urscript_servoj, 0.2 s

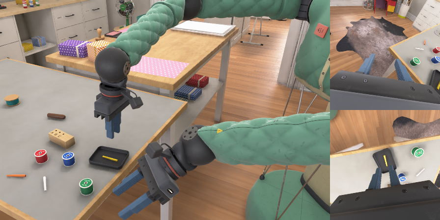R joints 93 3 -102 60 93 -81 93, 950 142 118, 7 -5 -100, 60 80 0, 22. L joints 100 54 -122 100 22 -44 -86, 950 390 99, 84 9 -53, 10 -99 0, 58. Torso joints 619. Camera 960 813 573, -21 -84 -50, -97 23 1
servoj([1.6191, 0.0581, -1.7811, 1.0414, 1.6208, -1.4088, 1.6277]) # right
rq_move(205) # right
servoj([1.7451, 0.9349, -2.1351, 1.7473, 0.3920, -0.7765, -1.4930]) # left
rq_move(122) # left
set_torso([0.619])

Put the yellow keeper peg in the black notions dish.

servoj([1.6301, 0.0599, -1.7694, 1.0444, 1.6249, -1.4272, 1.6270]) # right
servoj([1.7457, 0.9344, -2.1352, 1.7468, 0.3930, -0.7764, -1.4936]) # left
